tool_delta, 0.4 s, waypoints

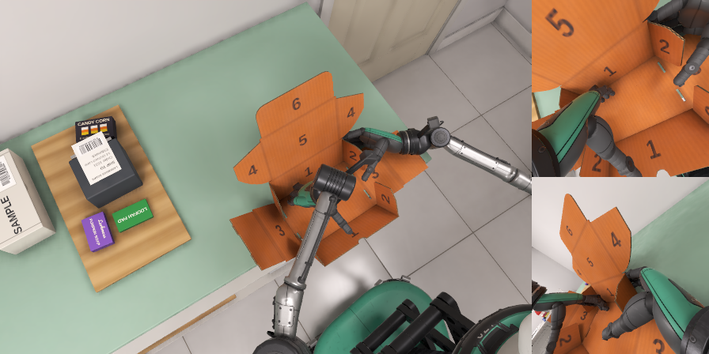R 221 904 381, -73 12 -67, -67 6 74, 96, tips 15 -9 124, 22 107 124, 4 104 126, -12 104 121, -28 103 103. L 161 917 250, 33 85 -41, 53 -53 -67, 96, tips 15 32 111, 21 -125 111, 4 -127 109, -13 -126 109, -29 -120 89. Base. Camera 962, 2 94 35, 100 -2 0

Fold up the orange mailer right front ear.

R499502500499499502500t500496498i499500500m500503499r500504499l500502498 L499498511492500501500t500500500i500500500m501501505r500500500l500498499 B500500500
